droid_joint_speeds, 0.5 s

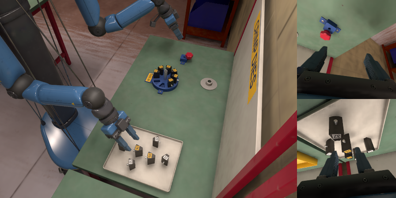R joints -10 -2 106 -9 -68 15, 555 -164 82, 61 -4 -79, 7 100 1, 43. L joints 37 3 115 0 -86 0, 457 500 145, 42 32 -85, -60 80 0, 94. Torso joints 622. Camera 788 -462 800, -30 56 -78, 88 47 0

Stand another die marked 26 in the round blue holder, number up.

[0.01, 0.01, -0.09, 0.00, 0.07, 0.01, 0.54, 0.00, 0.00, 0.00, 0.00, 0.00, 0.00, 0.00, 0.000]
